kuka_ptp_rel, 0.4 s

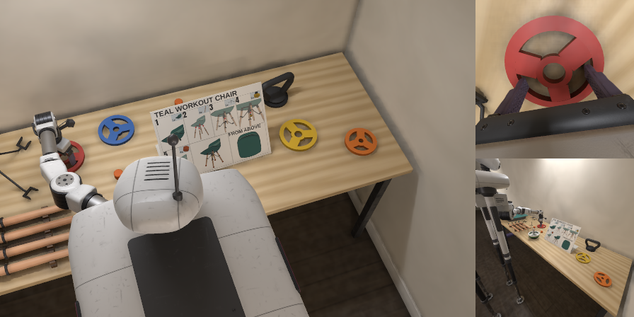R joints -48 84 104 47 86 75 47, 857 288 746, 1 1 -100, -72 -70 -2, 95. Torso joints 618. Base. Camera -346 34 2395, 50 -20 -84, -33 -94 2

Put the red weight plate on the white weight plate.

PTP_REL {A1 1.07, A2 -1.19, A3 -0.07, A4 -2.09, A5 -0.10, A6 -0.75, A7 0.96}
